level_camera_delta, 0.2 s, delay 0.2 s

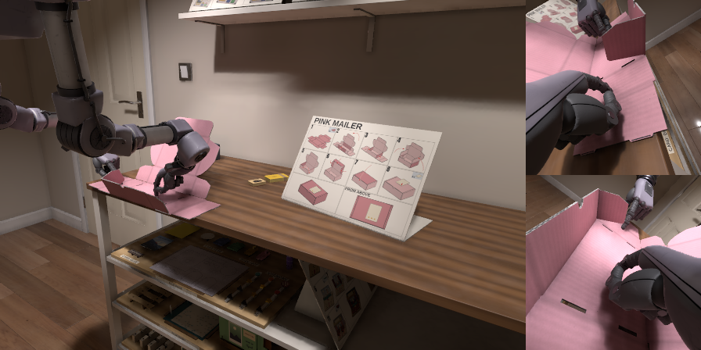R -299 409 1080, -8 99 7, -75 -11 66, 0, tips 33 78 94, 25 101 124, 5 41 64, -11 37 59, -27 36 54. L -569 417 1255, 11 99 -4, -94 12 33, 0, tips 33 -78 94, 27 -114 120, 5 -40 64, -11 -38 58, -27 -36 54. Base. Camera 1217, 1 29 96, 100 -2 0

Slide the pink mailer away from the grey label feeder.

R486506476498500498500i500499500m500500500r500500500l500500500 L488504482500502502500i499509503m500500500r500500500l500500501 B500500500
